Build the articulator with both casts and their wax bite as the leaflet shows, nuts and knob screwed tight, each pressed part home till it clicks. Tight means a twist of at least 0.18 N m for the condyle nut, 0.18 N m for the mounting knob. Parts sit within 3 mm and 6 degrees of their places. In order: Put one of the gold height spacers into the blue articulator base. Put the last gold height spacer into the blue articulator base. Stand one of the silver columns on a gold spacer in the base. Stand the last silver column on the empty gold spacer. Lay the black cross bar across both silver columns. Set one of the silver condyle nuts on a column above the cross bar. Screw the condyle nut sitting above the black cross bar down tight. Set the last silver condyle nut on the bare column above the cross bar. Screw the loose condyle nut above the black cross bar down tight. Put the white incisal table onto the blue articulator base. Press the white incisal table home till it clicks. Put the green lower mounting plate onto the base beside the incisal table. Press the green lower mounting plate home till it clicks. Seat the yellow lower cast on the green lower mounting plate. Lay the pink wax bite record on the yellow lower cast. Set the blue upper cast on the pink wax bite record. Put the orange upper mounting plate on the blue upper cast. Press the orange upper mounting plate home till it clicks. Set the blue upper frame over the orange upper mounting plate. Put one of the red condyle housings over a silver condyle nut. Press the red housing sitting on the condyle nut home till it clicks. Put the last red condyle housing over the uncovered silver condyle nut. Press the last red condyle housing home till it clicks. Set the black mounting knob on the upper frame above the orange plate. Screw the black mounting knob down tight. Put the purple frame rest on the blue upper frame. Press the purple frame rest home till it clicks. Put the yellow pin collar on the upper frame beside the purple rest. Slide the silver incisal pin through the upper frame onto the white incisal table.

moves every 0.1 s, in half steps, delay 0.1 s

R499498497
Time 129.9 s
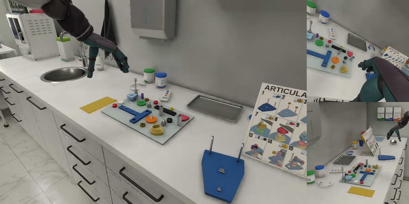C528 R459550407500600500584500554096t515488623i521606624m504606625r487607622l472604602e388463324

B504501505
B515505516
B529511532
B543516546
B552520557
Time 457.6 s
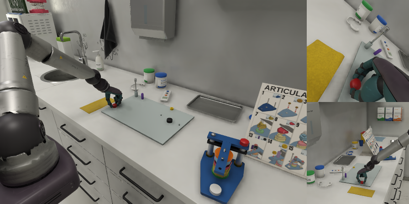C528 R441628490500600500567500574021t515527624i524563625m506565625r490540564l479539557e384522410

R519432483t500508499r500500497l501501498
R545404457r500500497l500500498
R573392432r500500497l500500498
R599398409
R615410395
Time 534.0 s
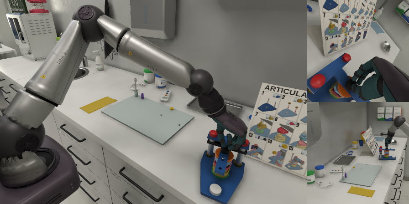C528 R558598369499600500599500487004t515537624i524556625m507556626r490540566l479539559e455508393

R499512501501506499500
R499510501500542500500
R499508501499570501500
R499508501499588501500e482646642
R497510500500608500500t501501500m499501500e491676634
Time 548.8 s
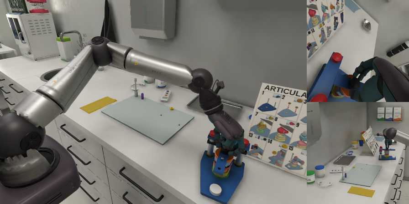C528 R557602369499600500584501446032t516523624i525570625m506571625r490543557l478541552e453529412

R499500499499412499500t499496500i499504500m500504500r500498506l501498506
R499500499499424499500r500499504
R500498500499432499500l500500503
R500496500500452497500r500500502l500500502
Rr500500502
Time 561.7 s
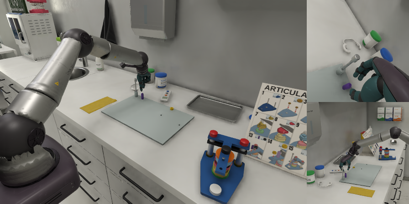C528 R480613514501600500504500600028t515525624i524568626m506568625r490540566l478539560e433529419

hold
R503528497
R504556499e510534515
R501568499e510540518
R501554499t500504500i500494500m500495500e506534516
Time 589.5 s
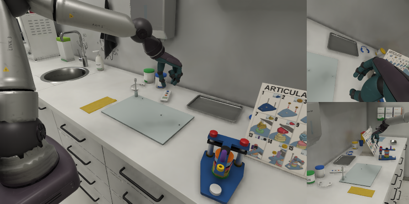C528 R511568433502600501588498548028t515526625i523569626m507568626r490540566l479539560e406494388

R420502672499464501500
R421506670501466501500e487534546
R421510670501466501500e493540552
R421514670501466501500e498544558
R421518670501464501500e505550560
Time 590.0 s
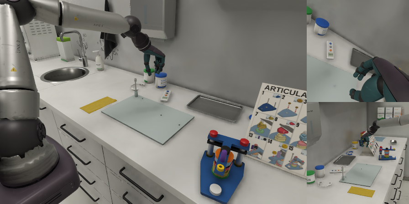C528 R495569466502600500574499567028t515526625i523569626m507568626r490540566l479539560e404501398

R422522668501464501500
R422528668501464501500
R424534667501464501500
R424546664501466501500
R425556660501466501500e535592576
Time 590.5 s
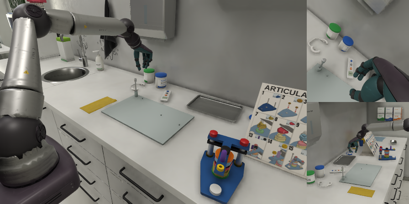C528 R482574496501600500558500581028t515526625i523569626m507568626r490540566l479539560e406510407

R432574643501472501500
R446590617
R463586581
R478560544
hold
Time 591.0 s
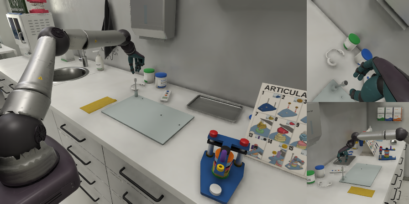C528 R470590522500600499546500589028t515526625i523569626m507568626r490540566l479539560e412529422

R497508503
hold
hold
hold
hold
hold
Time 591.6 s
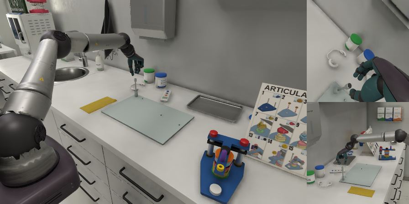C528 R470591523500600500546500589028t515526625i523569626m507568626r490540566l479539560e412530422

R502496496
R503496495
hold
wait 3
R496530498
R494558500
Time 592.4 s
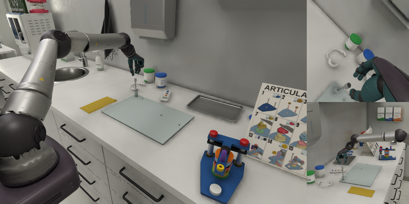C528 R470591522500600500546499589028t515526625i523569626m507568626r490540566l479539560e412530422

R493570498
R497554497t500506500i500493500m500494500
R499530496501500501500
Rt500506500i500493500m500494500
R500504497t500506500i500493500m500494500
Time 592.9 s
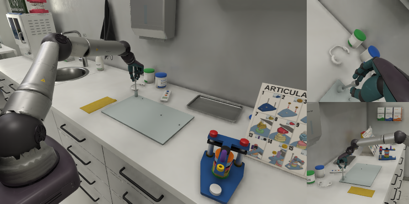C528 R469601523500600500546500589017t515530625i523563626m507563626r490540566l479539560e412533423

Rt500505500i500494500m500494500
Rt500505499i500495499m500494499
Rm499498499
Rt500509497i499497498m499497498r500500498l500500498
Rt501513496i499495498m499495497r500500497l501500497
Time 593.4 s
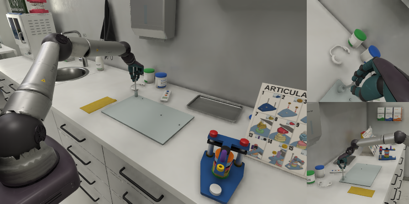C528 R469602523500600500546500589009t515534625i524557625m506559626r490540566l479539559e412533423

Rt501512496
R500492497t500507498i500497499m500496498r500500497l501501497
R500458497r500500497
R502418496m500495498l500500498e500482492
R505374490i499497499r500500497l500500498
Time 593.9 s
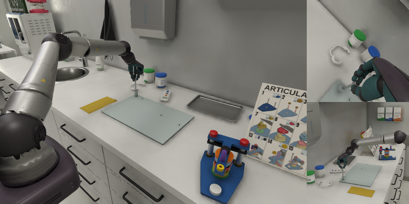C528 R469598523500600500546500589008t516535624i524556625m506560625r490540561l479540555e412531423

R508350476
R523352445500508500500t500508498r500501497l500501498
R541366407500518500500t500509497i499496499m500494497l500501498
R554394374499526501500t500510496e467416441
R564416355500532500500r500501499l500501499
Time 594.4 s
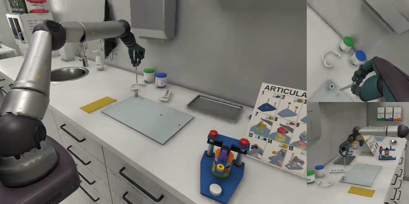C528 R474572512500600501552499585007t516535624i524556625m506559625r490541558l478541552e410518415

R567436344497534500500l500501499
R570448338499534499500t500510497r499501499
R573458336499534499500
R574464333500534500500e480446438
R574470333499534501500r500502499
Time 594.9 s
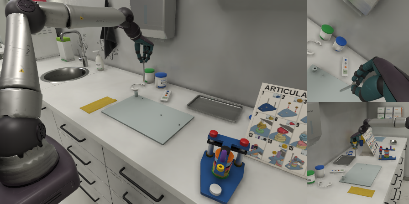C528 R488561482500600501570499572007t516535624i524556625m506559625r490542557l478542551e404504401

R575474332499534501500
R575476332497534500500
R575480332499536499500e497468454
R574484333499536499500e499474460
R574486333499536499500e505478466
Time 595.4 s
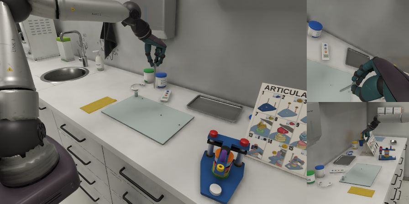C528 R502557450500600500584499553007t516535624i524556625m506559625r490543556l478542551e403496391

R574488333500534500500e512480468
R574490330500534500500
R574494330500534500500
R575496332499534499500
R575500332499534499500
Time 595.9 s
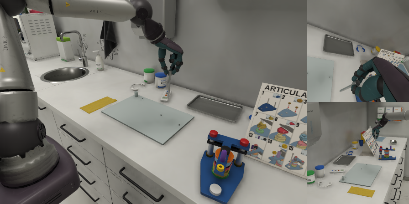C528 R517555418501600500594499533007t516535624i524556625m506559625r490543556l478542551e407492385

R575502332499534499500e546492491
R574506333500534500500
R574508330500536500500
R572510331500536500500
R572514331499536499500
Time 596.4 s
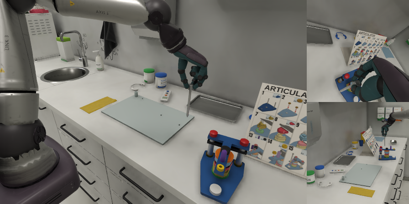C528 R532557386501600500599499510007t516535624i524556625m506559625r490543556l478542551e417491383

R572522334499534499500e588508502
R572530337499534499500
R564544352500528500500
R553552376500520500500
R535542416
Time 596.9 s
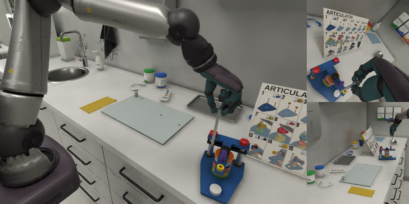C528 R544562359500600500600500491007t516535624i524556625m506559625r490543556l478542551e431492383

R517526453
hold
Rt499508498
Rt499506499i499497499m500495498
Rt499506498
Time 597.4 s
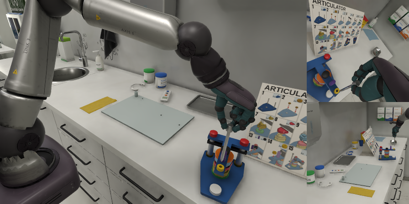C528 R548567351501600500599499488008t515535624i524556625m506559625r490543556l478542551e439493380

hold
hold
R497498500
hold
R496498501
hold
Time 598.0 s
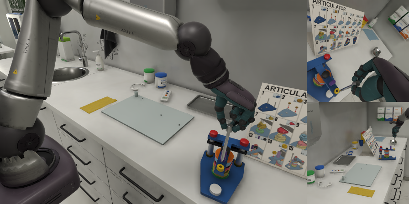C528 R547567352501600500599499488008t515534624i523556625m506559625r490543556l478542551e439493381

hold
hold
hold
R499518496503500497500
R500536494506500498500
R500544494506502498500
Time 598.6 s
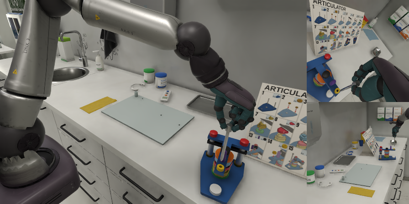C528 R547568352501600500599499488008t515534624i523556625m506559625r490543556l478542551e439493380

R500540494
R500530497
R499520499501500499500
R499514499
R499510499
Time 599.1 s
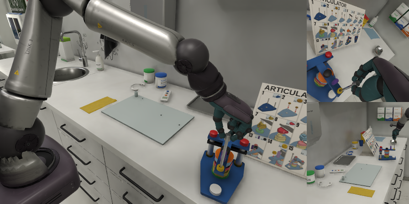C528 R548575352502600502599498487008t515534624i523556625m506559625r490543556l478542551e441493379

R497512497
R499512499
hold
hold
Rt501507498
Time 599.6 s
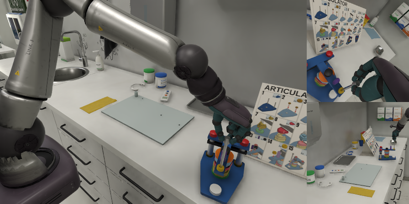C528 R548577351502600503599498487008t515534624i523556625m506559625r490543556l478542551e442493378

R497500497
hold
hold
hold
R499510499t500509498e505506506
R499520499t501510497m500494497
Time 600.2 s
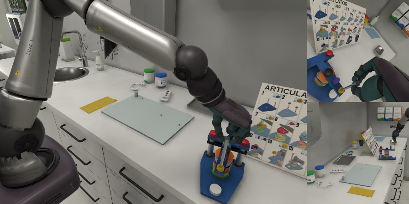C528 R548577351502600503599498487008t515534624i523556625m506559625r490543556l478542551e442493378

R499532499t501511497i499496498
R499536499
R499528499
hold
hold
